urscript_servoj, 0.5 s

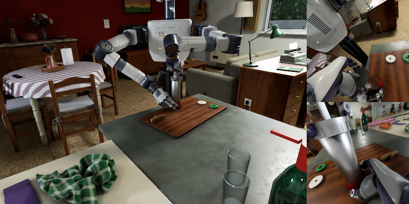R joints 81 25 -133 114 154 36 -9, 399 65 35, -19 72 -67, 97 25 0, 57, tips 15 10 124, 25 82 125, 7 82 125, -10 43 56, -22 41 51. L joints 83 26 -85 98 121 -103 -102, 396 71 206, 0 0 -100, 100 0 0, 58, tips 15 -10 125, 24 -84 126, 6 -83 126, -10 -42 56, -22 -41 52. Torso joints 718. Base. Camera 1546 171 519, -91 -19 -37, -19 98 -4
servoj([1.4138, 0.4443, -2.3219, 1.9954, 2.6822, 0.6274, -0.1493]) # right
rq_move(104) # right
set_thumb([0.015, 0.010, 0.124]) # right
set_index([0.025, 0.082, 0.125]) # right
set_middle([0.007, 0.082, 0.125]) # right
set_ring([-0.010, 0.043, 0.056]) # right
set_little([-0.022, 0.041, 0.051]) # right
servoj([1.4568, 0.4465, -1.4765, 1.7122, 2.1052, -1.8063, -1.7862]) # left
rq_move(100) # left
set_thumb([0.015, -0.010, 0.125]) # left
set_index([0.024, -0.084, 0.126]) # left
set_middle([0.006, -0.083, 0.126]) # left
set_ring([-0.010, -0.042, 0.056]) # left
set_little([-0.022, -0.041, 0.052]) # left
set_torso([0.718])
set_base([0.000, 0.000, 0.0000])

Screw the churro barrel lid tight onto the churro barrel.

servoj([1.4165, 0.4463, -2.3215, 1.9997, 2.6811, 0.6289, -0.1506]) # right
rq_move(144) # right
set_thumb([0.018, 0.054, 0.112]) # right
set_index([0.022, 0.059, 0.121]) # right
set_middle([0.006, 0.061, 0.120]) # right
set_ring([-0.010, 0.042, 0.056]) # right
set_little([-0.021, 0.041, 0.052]) # right
servoj([1.4499, 0.5763, -1.4586, 1.7925, 2.1244, -1.5804, -1.4782]) # left
rq_move(61) # left
set_thumb([0.016, -0.003, 0.125]) # left
set_index([0.024, -0.091, 0.126]) # left
set_middle([0.006, -0.091, 0.126]) # left
set_ring([-0.010, -0.040, 0.061]) # left
set_little([-0.022, -0.040, 0.055]) # left
set_torso([0.716])
